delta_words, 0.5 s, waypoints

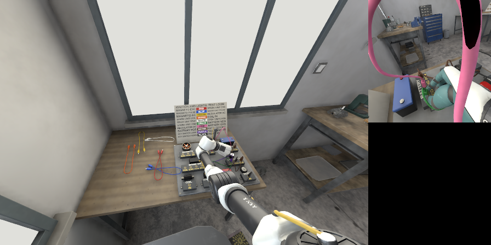R 302 680 574, 35 72 60, 86 0 -50, 2, tips 11 33 125, 16 56 126, 7 43 71, -10 41 63, -22 40 57. Base. Camera 740, 0 62 78, 100 -1 0

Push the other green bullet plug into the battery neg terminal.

R right 1 tipaway 0 open 7t504497499i499507500m500500503r500500503l501500502 B500500500
